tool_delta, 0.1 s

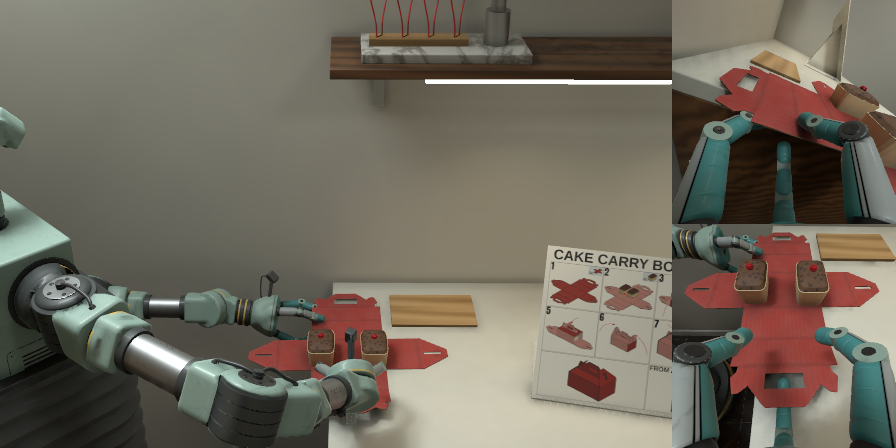R 25 1046 1273, 0 63 78, 87 39 -31, 80, tips 0 -48 147, 41 24 147, -42 24 146. L -45 1111 1572, 99 14 -4, 9 -79 -61, 38, tips 0 27 147, 23 -14 146, -23 -13 147. Base. Camera 1102, 0 48 88, 100 0 0

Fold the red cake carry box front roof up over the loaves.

R506497509500500500501t500500500i500500500m500501500 L505502499500500532501t500501500i500500500m500500500 B500500500
